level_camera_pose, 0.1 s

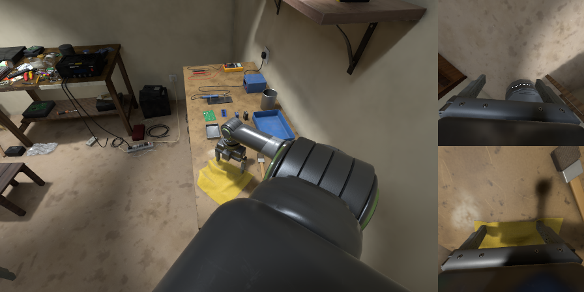R 49 706 547, 0 100 0, 85 0 -53, 110. L -612 661 71, 0 100 0, 58 0 81, 110. Head -54 47. Camera 719, 0 73 68, 100 0 0
R512676387500600500585500447110 L347665268500600500558500581110 E500500

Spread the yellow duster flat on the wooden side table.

R512677394501600504592501461110
